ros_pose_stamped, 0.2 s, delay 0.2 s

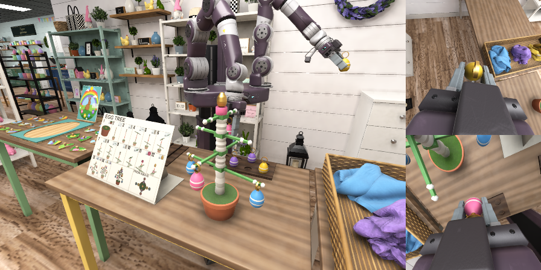R 377 -155 994, 9 -15 -99, -87 -50 -1, 38. L 352 411 1225, 68 30 -67, 41 -91 0, 40. Base. Camera 1042 -483 1269, -88 29 -36, 32 95 -1
right_pose: {position: {x: 0.3769, y: -0.1550, z: 0.9942}, orientation: {x: 0.861, y: -0.500, z: 0.076, w: 0.041}}
right_gripper: {position: 0.0383}
left_pose: {position: {x: 0.3518, y: 0.4111, z: 1.2249}, orientation: {x: -0.894, y: -0.191, z: -0.396, w: 0.083}}
left_gripper: {position: 0.0396}
base: {forward: 0.0000, left: 0.0000, turn_left: 0.000}

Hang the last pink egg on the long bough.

right_pose: {position: {x: 0.4235, y: -0.1359, z: 0.9652}, orientation: {x: 0.864, y: -0.497, z: 0.077, w: 0.038}}
right_gripper: {position: 0.0288}
left_pose: {position: {x: 0.3527, y: 0.4113, z: 1.2245}, orientation: {x: -0.894, y: -0.191, z: -0.396, w: 0.083}}
left_gripper: {position: 0.0303}
base: {forward: -0.0001, left: 0.0000, turn_left: 0.000}
